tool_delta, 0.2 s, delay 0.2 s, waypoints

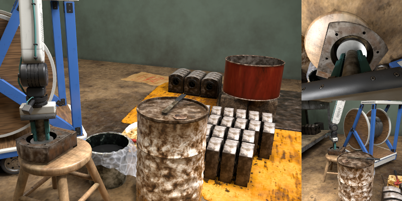R -377 461 954, 0 100 0, -98 0 -21, 30. Camera 807, 0 32 95, 100 -2 0

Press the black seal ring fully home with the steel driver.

R499501512500502500490
